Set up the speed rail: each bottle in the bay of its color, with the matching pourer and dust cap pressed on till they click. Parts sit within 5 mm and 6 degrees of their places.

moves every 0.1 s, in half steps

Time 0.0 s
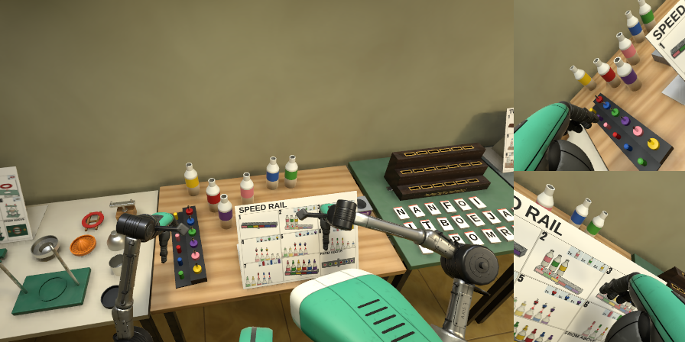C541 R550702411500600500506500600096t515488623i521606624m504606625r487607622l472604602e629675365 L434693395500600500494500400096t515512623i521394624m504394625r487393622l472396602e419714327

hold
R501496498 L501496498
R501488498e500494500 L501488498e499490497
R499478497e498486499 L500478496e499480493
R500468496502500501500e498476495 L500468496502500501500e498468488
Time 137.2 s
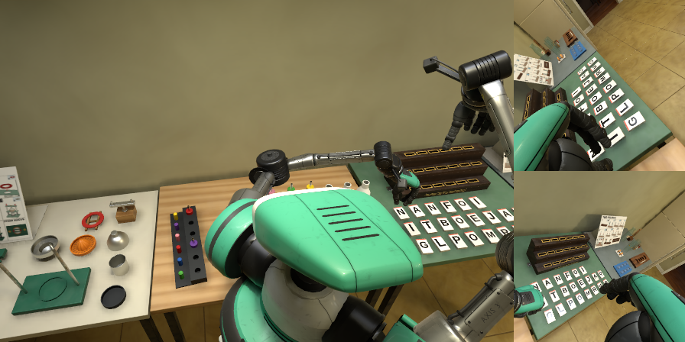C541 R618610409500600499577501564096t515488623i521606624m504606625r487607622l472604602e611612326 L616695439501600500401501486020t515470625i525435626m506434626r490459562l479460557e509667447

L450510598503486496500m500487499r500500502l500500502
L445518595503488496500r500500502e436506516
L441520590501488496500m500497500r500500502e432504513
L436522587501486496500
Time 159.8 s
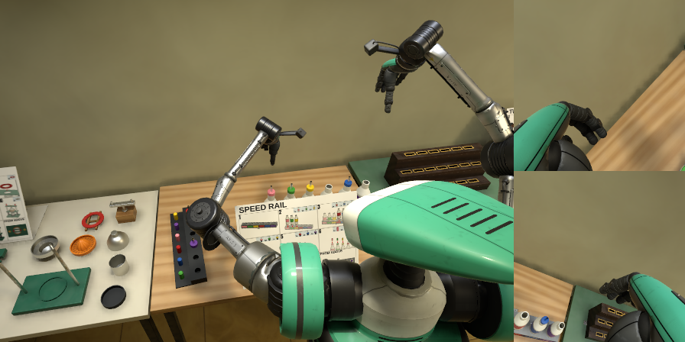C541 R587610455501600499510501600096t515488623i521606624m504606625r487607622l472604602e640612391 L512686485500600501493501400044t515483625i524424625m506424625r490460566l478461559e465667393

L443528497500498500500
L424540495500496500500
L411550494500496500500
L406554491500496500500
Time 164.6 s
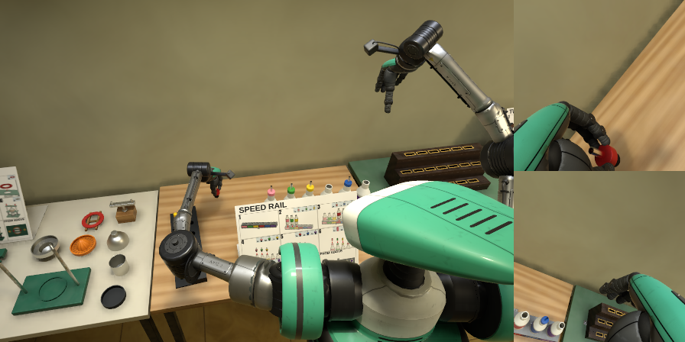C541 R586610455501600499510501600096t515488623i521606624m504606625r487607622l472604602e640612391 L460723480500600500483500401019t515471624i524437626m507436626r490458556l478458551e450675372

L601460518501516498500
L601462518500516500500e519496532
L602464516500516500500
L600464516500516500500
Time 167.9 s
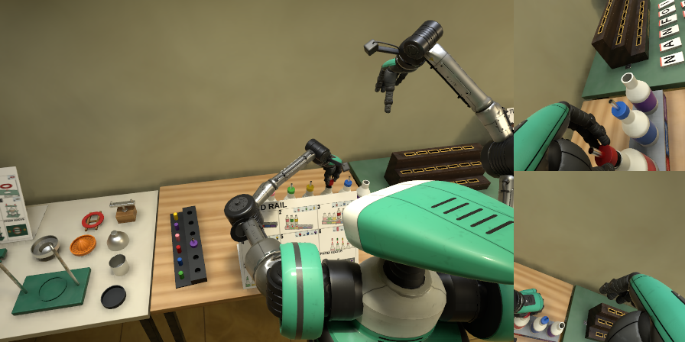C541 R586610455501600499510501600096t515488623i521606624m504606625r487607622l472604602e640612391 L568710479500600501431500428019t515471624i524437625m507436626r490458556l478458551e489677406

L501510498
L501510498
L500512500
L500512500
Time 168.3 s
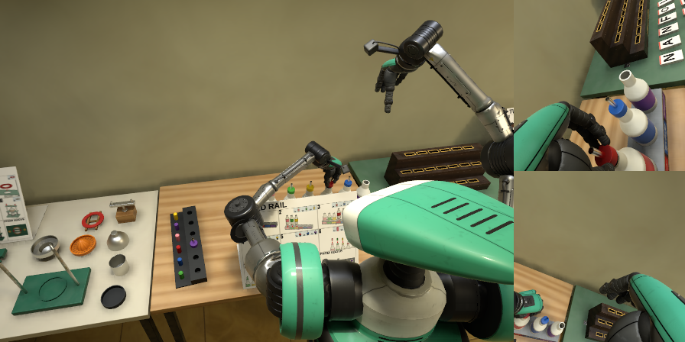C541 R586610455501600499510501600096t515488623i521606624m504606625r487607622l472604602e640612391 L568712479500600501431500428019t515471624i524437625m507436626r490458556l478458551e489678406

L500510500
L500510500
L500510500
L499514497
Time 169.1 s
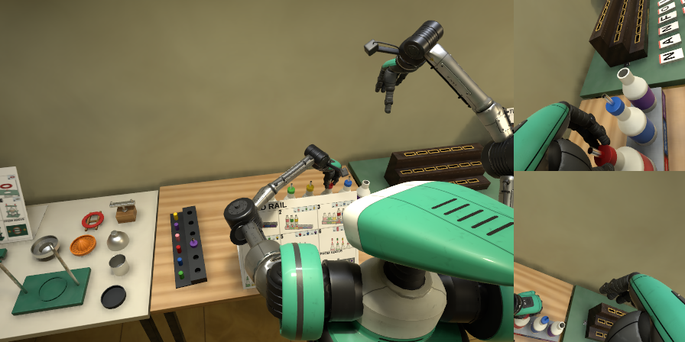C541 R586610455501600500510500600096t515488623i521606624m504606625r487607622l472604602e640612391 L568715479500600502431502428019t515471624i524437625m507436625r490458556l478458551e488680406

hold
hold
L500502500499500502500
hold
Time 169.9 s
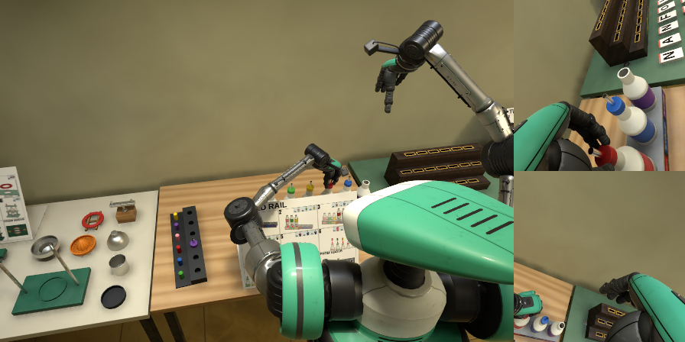C541 R586610455501600499510501600096t515488623i521606624m504606625r487607622l472604602e640612391 L568714479500600502431501428020t515472625i524437626m506436625r490457556l478458551e488680406

L500494500t500501500i500499500r500501500
L500482500t500501500i500498500m500498500
L500466500500502500500t500502500i500498500m500498500
L495442498500506500500t500504500i500495500m500495500r500500501l500500501
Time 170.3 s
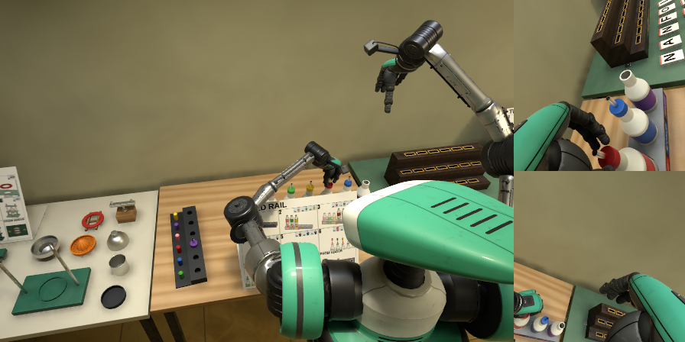C541 R586610455501600499510501600096t515488623i521606624m504606625r487607622l472604602e640612391 L567712479500600502431501428024t515474625i524435626m507434626r490458556l478458551e488678406

L485422494500508500500t500509500i500490500m500491500r500500503l500502504
L459418489500510500500t500508500i500490500m500491500r500501504l500501503
L433426484498510499500r500501507l501502505
L410446480498510499500i499498500m500498500l500500503
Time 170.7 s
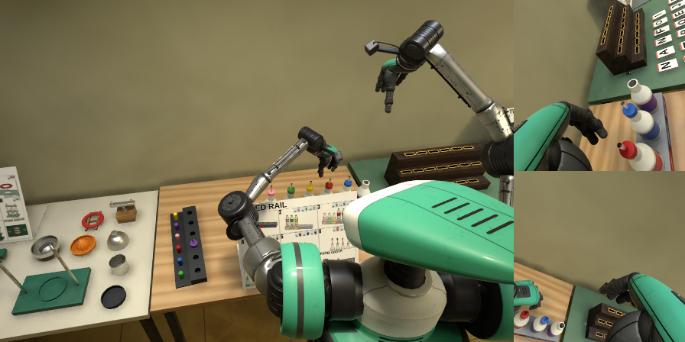C541 R587610455501600499510501600096t515488623i521606624m504606625r487607622l472604602e640612391 L560695477500600502426501433043t515482625i524424626m507424626r490459561l478460555e483673405

L398464479497510501500r500500504l500500503e434486467
L391482480497510501500r500500502l500500502e431492459
L389492484498510499500r500500502
L388504486498510499500
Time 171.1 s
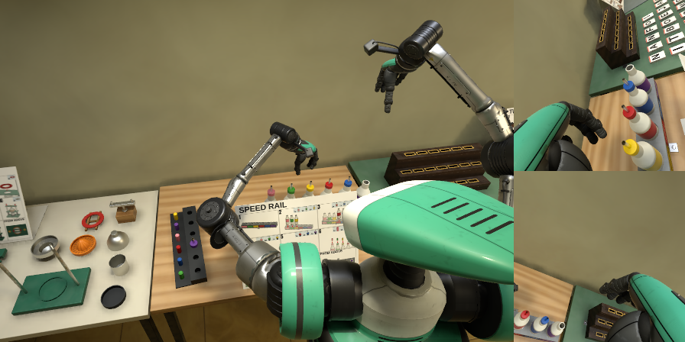C541 R586610455501600499510501600096t515488623i521606624m504606625r487607622l472604602e640612391 L540690472500600501422501438044t515483625i523424626m507423626r490459565l478460558e469671396

L389508489499512502500l501500501
L389514489499512502500
L390518487497510501500
L390520487498510499500l500501501
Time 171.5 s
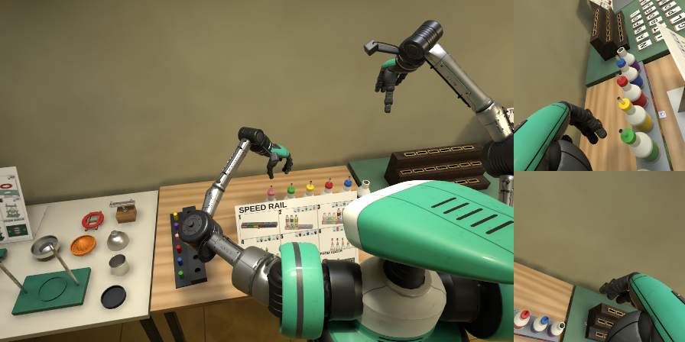C541 R586610455501600499510501600096t515488623i521606624m504606625r487607622l472604602e640612391 L517692469500600501417501445044t515483625i523424626m507423626r490459566l479460559e459673386

L393524486498510499500e465496456
L394528484499510502500e468494458
L394530482499510502500e472496459
L396532478500510500500
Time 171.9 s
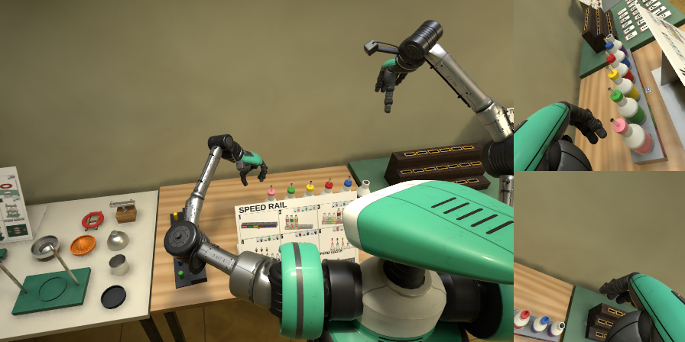C541 R586610455501600499510501600096t515488623i521606624m504606625r487607622l472604602e640612391 L491698465500600501412500452044t515483625i523424626m507423626r490459566l479461560e453672377

L398536475498510499500
L401538472497510501500
L403542466499510502500
L408544462500510500500
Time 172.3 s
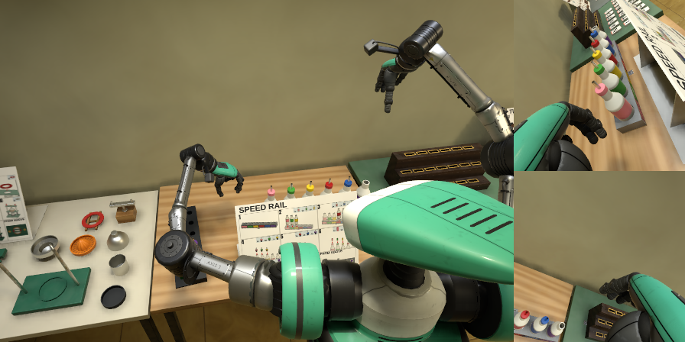C541 R586610455501600499510501600096t515488623i521606624m504606625r487607622l472604602e640612391 L472705459500600500409500458044t515483625i523424626m507423626r490459566l479461560e449672369

L409548458500510500500
L413552453499510502500
L419556451499510502500
L425560447498510499500
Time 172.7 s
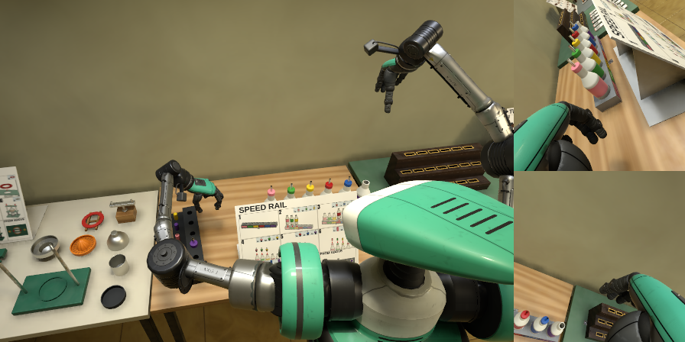C541 R586610455501600499510501600096t515488623i521606624m504606625r487607622l472604602e640612391 L452718447500600500406500466044t515483625i523424626m507423626r490459566l479461560e446671362

L432566446498510499500
L443570451499510502500
L457572459499510502500
L474560474499508502500
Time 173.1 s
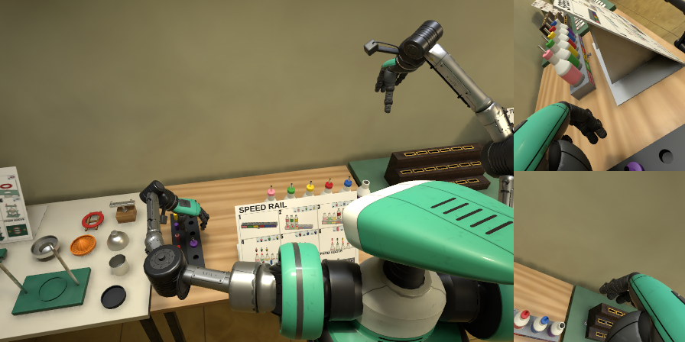C541 R586610455501600499510501600096t515488623i521606624m504606625r487607622l472604602e640612391 L439732437500600500404500473044t515483625i523424626m507423626r490459566l479461560e445672358

L489544486500506500500
L495522496
hold
hold
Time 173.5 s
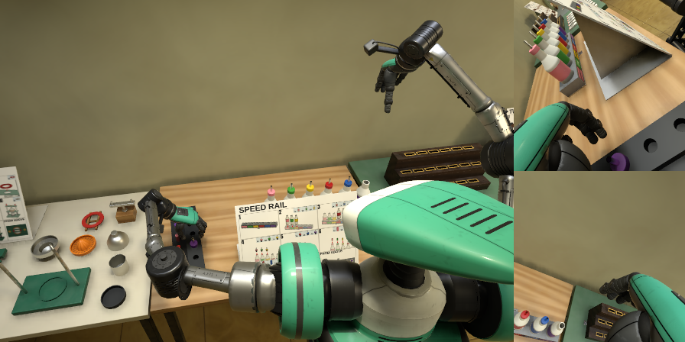C541 R586610455501600499510501600096t515488623i521606624m504606625r487607622l472604602e640612391 L438738435500600500403500475044t515483625i523424626m507423626r490459566l479461560e445674359

hold
L499514502
L497528503t500496500i500504500m500504500e505508513
L498542504t500494500i500506500m500506500
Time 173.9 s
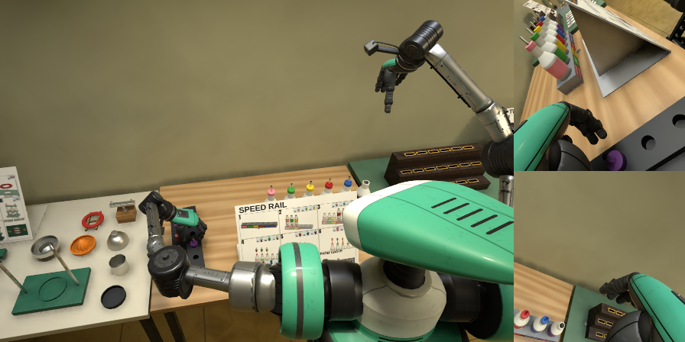C541 R586610455501600499510500600096t515488623i521606624m504606625r487607622l472604602e640612391 L438741435500600500403500475043t515482625i523425626m507424626r490459566l479461560e446675360

L499546502i500506500m500506500
L501542498t500495500i500506500m500506500
L500526500t500495500i500506500m500506500
L500512500t500495500i500506500m500506500
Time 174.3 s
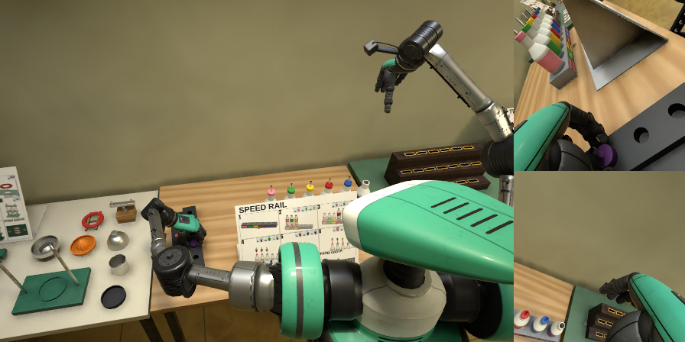C541 R586610455501600499510501600096t515488623i521606624m504606625r487607622l472604602e640612392 L437750435500600500403500475026t515475625i523434626m507433626r490459566l479461560e447678362

Lt500495500i500506500m500506500
Lt500494500m500501500
Lt501493498i500503498m500503498l500500499
Lt502484495i499507497m499508496r500500497l500499498
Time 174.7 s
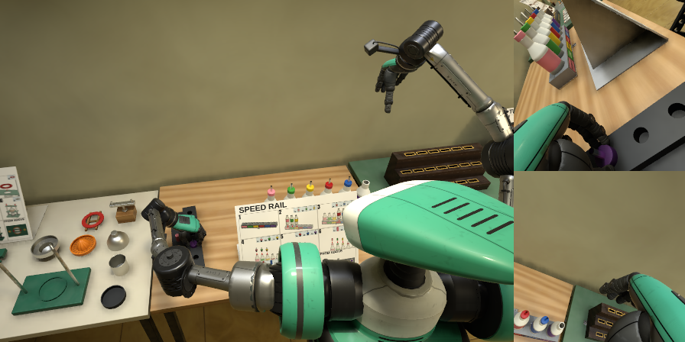C541 R587610455501600499510501600096t515488623i521606624m504606625r487607622l472604602e640612391 L438750435500600500403500475022t515473625i524436625m507435625r490459566l479461559e448679362

Lt503475491i498512496m499513495l501500497
Lt503474491i498513496m499513495r500500497l501499497
Li498514496r500500497
L500496500l501500498
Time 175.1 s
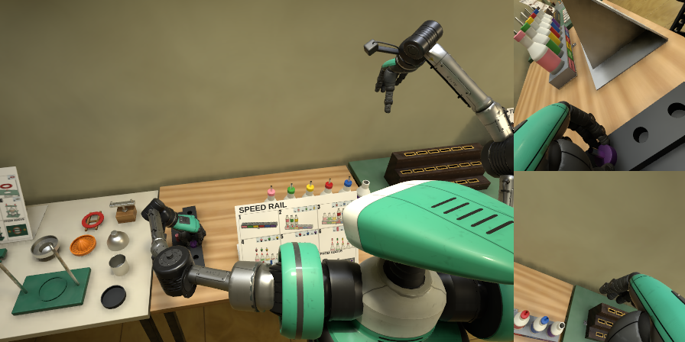C541 R586610455501600499510501600096t515488623i521606624m504606625r487607622l472604602e640612391 L438750435500600500403500475020t515471624i524437625m506436625r490459562l479460556e448679362

L500484500r500500497l500500498
L502468501500498500500r500500497l500500498
L507456505500494500500
L515452515500490500500r500499497l500499498
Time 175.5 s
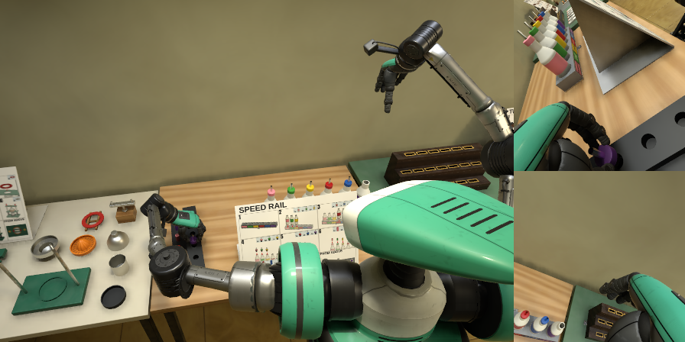C541 R586610455501600499510501600096t515488623i521606624m504606625r487607622l472604602e640612392 L438744436500600500404500473020t515471624i524437625m506436625r491460559l479460554e446676360

L533452534500488500500
L552456551500488500500
L567456562500488500500r499499498l500499498
L571456566500488500500
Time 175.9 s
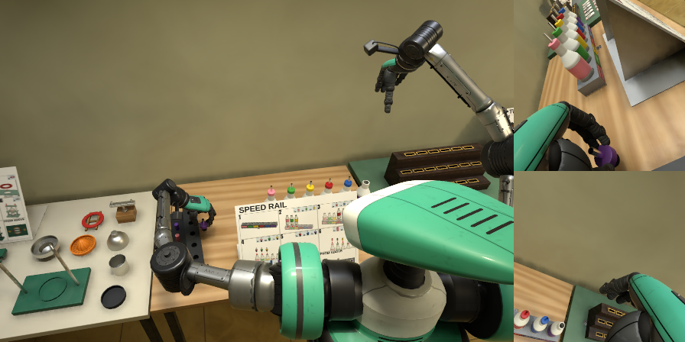C541 R586610455501600499510501600096t515488623i521606624m504606625r487607622l472604602e640612391 L449734448500600500407500464020t515471624i524437625m506436625r490458556l478459551e447675363

L576456566500488500500
L579458563500488500500e517502536
L580460561500488500500e520502539
L583460560503488499500e522502540
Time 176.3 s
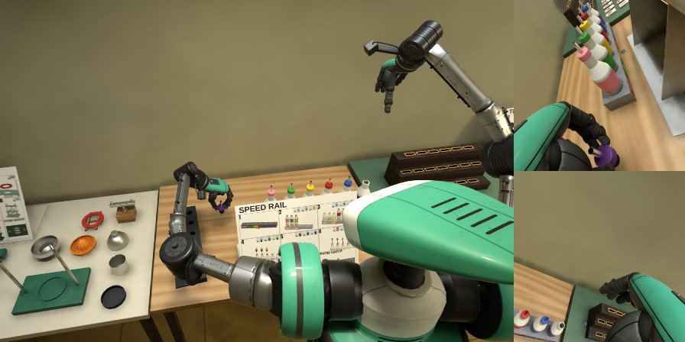C541 R586610455501600499510501600096t515488623i521606624m504606625r487607622l472604602e640612392 L466725462500600499410500456020t515471624i524437625m506436625r490458556l478458551e451676371

L584460557503488499500e524502541
L586462553500488500500e527500543
L589464550500488500500e529500543
L592462549502488501500
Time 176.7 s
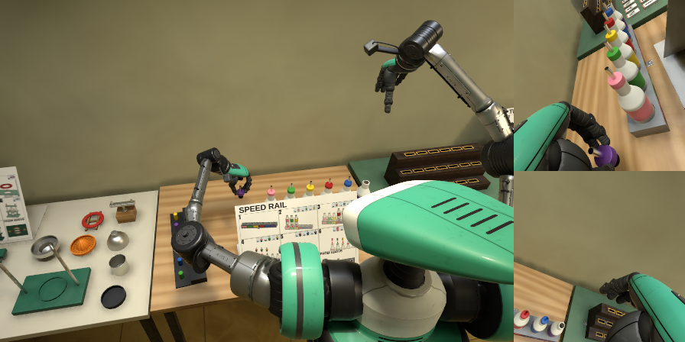C541 R586610455501600499510501600096t515488623i521606624m504606625r487607622l472604602e640612391 L484717474500600499415500448020t515471624i524437625m506436625r490458556l478458551e456676381

L592462545502488501500
L593462541500488500500
L596466536500488500500
L598466534502488501500
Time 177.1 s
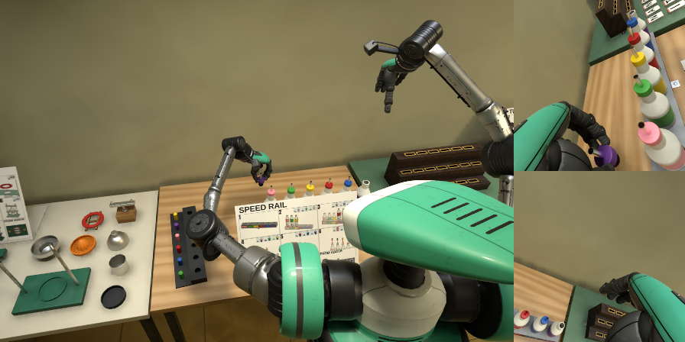C541 R586610455501600499510501600096t515488623i521606624m504606625r487607622l472604602e640612391 L504710483500600499420499440020t515471624i524437625m506436625r490458556l478458551e464676391

L600466531503488499500
L601468525503488499500e540484537
L602470521500488500500
L604470517500488500500
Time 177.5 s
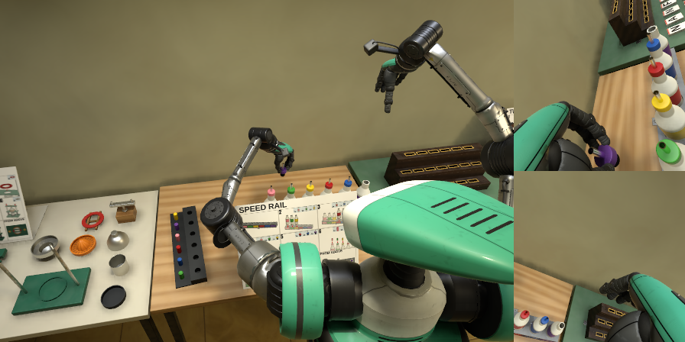C541 R586610455501600499510501600096t515488623i521606624m504606625r487607622l472604602e640612391 L523704489500600499425499434020t515471624i524437625m506436625r490458556l478458551e473673399

L604472513502488501500
L604474511502488501500
L607476505501488498500
L607478501501488498500
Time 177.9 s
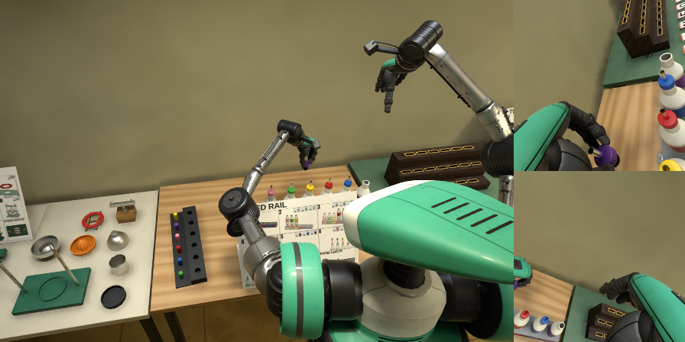C541 R586610455501600499510501600096t515488623i521606624m504606625r487607622l472604602e640612391 L548698492500600499432500427020t515471624i524437625m506436625r490458556l478458551e485670406

L606482496502488501500e558480523
L607482495502488501500e561476520
L607486490502488501500
L607490486500488500500
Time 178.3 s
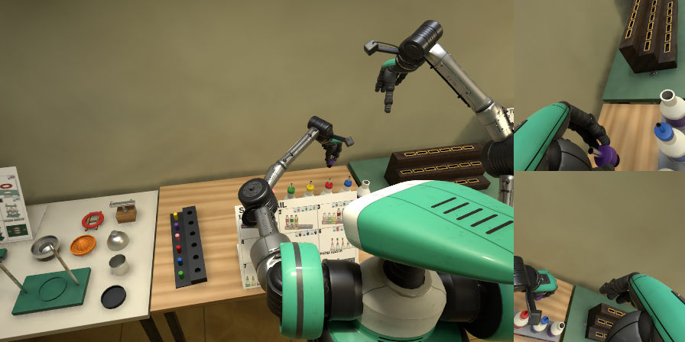C541 R586610455501600499510501600096t515488623i521606624m504606625r487607622l472604602e640612391 L571695491500600500438499421020t515471624i524437625m506436625r490458556l478458551e499666411

L607496481500488500500
L606502479503488499500
L604512476503488499500
L601522474500488500500
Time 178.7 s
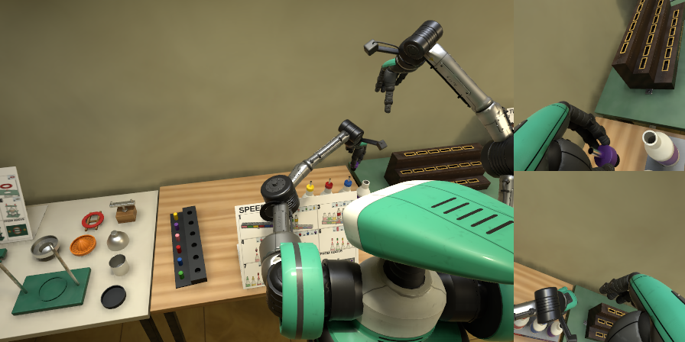C541 R586610455501600499510501600096t515488623i521606624m504606625r487607622l472604602e640612391 L591696488500600500445500417020t515471624i524437625m506436625r490458556l478458551e515665413

L587538477500488500500e563502495
L566552479502488501500e546508494
L538550488503490499500e523506497
L518540495501494498500e510502498
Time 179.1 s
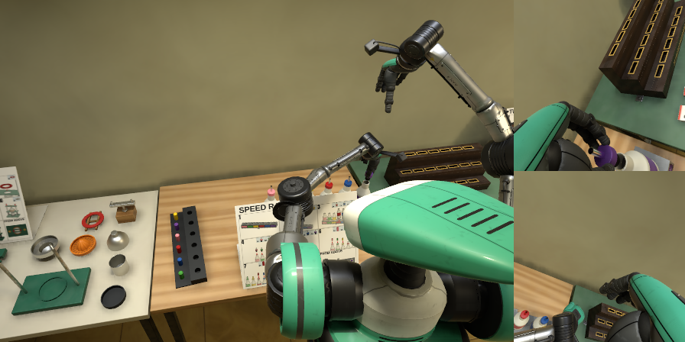C541 R587610455501600499510501600096t515488623i521606624m504606625r487607622l472604602e640612391 L606705484500600500452500412020t515471624i524437625m506436625r490458556l478458551e525666413

L503522497
L501506498500498500500
Lt502475491i497514495r500499500
hold
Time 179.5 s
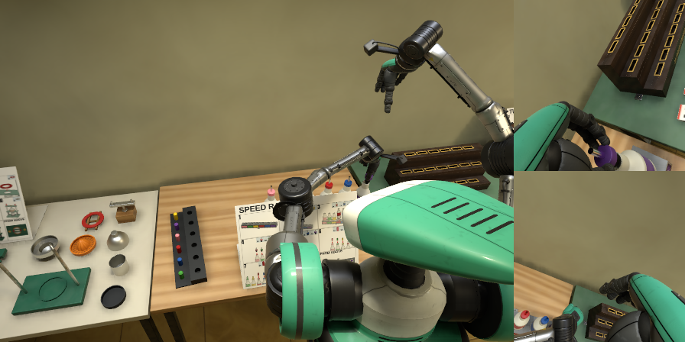C541 R586610455501600499510501600096t515488623i521606624m504606625r487607622l472604602e640612392 L606708484500600500453500411020t515471624i524437625m506436625r490458556l478458551e526666412

hold
Le503518499
Le509538495
L501500498e515546491
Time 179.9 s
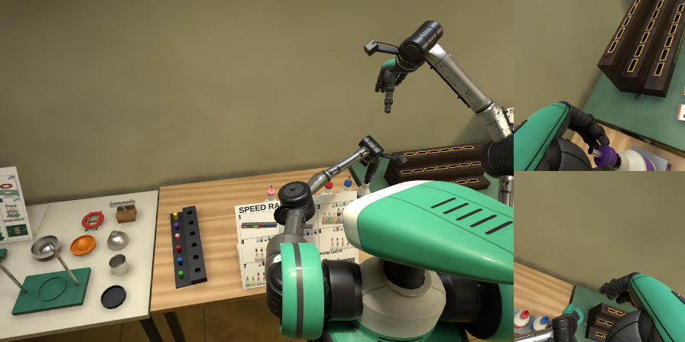C541 R586610455501600499510501600096t515488623i521606624m504606625r487607622l472604602e640612392 L606708484500600500453500411020t514471624i523437625m506436625r490457556l478458551e527670412

Le518542488
L503498499e522542485
Le524540484
Le525538483
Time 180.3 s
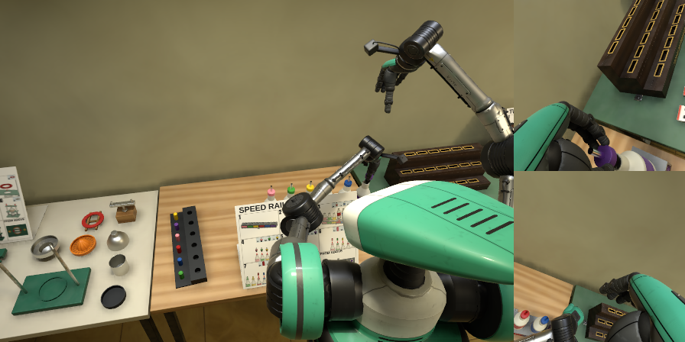C541 R587610455501600499510501600096t515488623i521606624m504606625r487607622l472604602e640612392 L606708484500600499453499412020t514471624i523437625m506436625r490457556l478458551e531678410

L500498500502500501500e528534482
L500500500e522526484
Le513512490
hold
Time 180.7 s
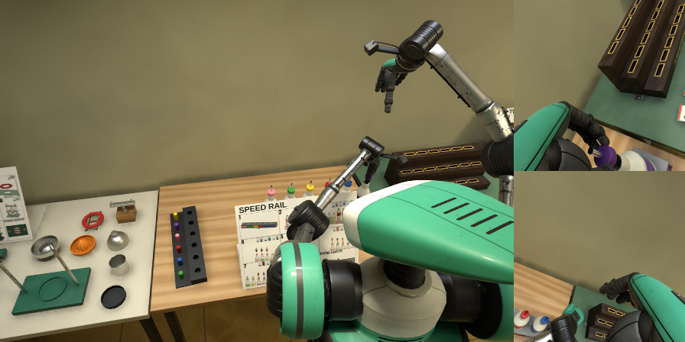C541 R587610455501600499510501600096t515488623i521606624m504606625r487607622l472604602e640612391 L606708484500600500453500412020t514471624i523437625m506436625r490457556l478458551e536684407

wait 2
L497498501
L495500502501500498500
L495502502e487500505
L496508500e487498505
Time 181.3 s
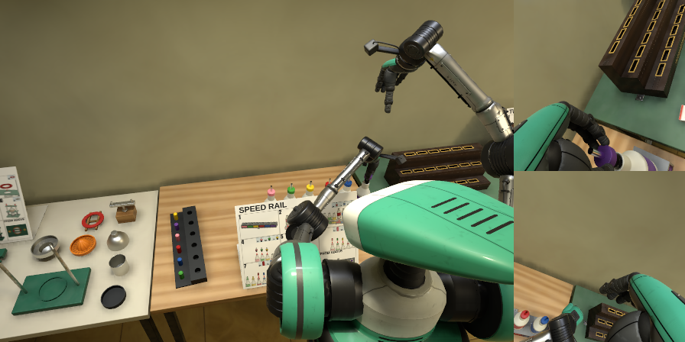C541 R587610455501600499510501600096t515488623i521606624m504606625r487607622l472604602e640612391 L606709484500600500453500411020t514471624i523437625m506436625r490457556l478458551e534684407

L498510499e492498503
L500512500e495500502
L500512500e494500504
L500510500e492498503
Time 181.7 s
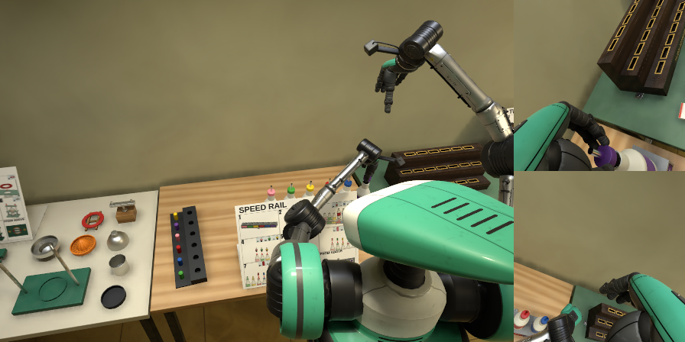C541 R587610455501600499510501600096t515488623i521606624m504606625r487607622l472604602e640612392 L605711484500600500453500411020t514471624i523437625m506436625r490457556l478458551e533684407

L500510500e492498503
L500510500e493498501
L498512499e492498503
L500510500e492496503
